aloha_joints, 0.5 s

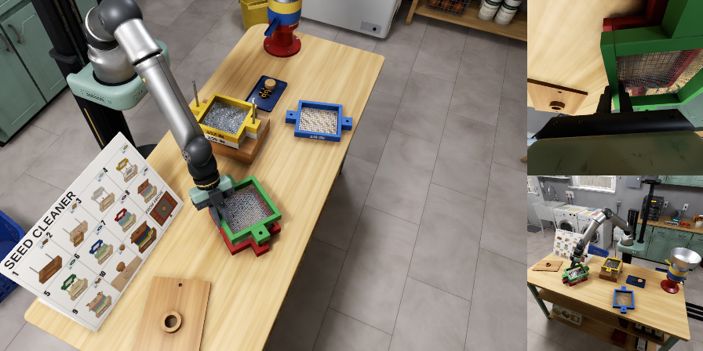R joints 32 49 4 86 -20 16 23, 644 -362 77, 40 -29 -87, 58 81 -1, 12. Torso joints 527. Base. Camera 953 -800 1052, -22 53 -82, 91 41 1
[0.564, 0.855, 0.062, 1.502, -0.352, 0.280, 0.395, 0.11, 0.527, 0.000, 0.000, 0.000]

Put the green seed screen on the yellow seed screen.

[0.701, 0.579, 0.275, 1.718, -0.325, 0.359, 0.196, 0.00, 0.528, 0.000, 0.000, 0.000]
